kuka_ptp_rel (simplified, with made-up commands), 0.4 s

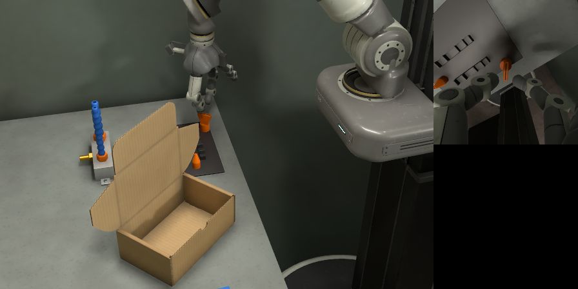R joints 1 35 -47 125 33 44 39, 379 -288 93, 0 0 -100, -66 -75 0, 20, tips 0 -23 176, 30 125 156, 0 21 178, -30 125 157. Torso joints 850. Base. Camera 719 1133 1040, -20 -77 -60, -96 26 -2

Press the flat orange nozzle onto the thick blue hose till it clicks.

PTP_REL {A1 0.98, A2 0.66, A3 0.97, A4 -0.02, A5 1.12, A6 -0.59, A7 -0.94}
